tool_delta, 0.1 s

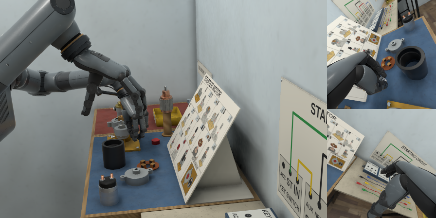R -119 275 869, 0 100 0, 100 0 -6, 96, tips 17 -13 122, 29 106 124, 6 107 125, -18 107 121. L -124 532 1377, 0 100 -1, -61 1 79, 7, tips 16 -34 123, 24 -57 125, 6 -57 125, -13 -41 62. Base. Camera 1461, -1 31 95, 100 5 0

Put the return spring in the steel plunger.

R500500500 L499519458500500500493t501495499i500504499m500501499r500500499
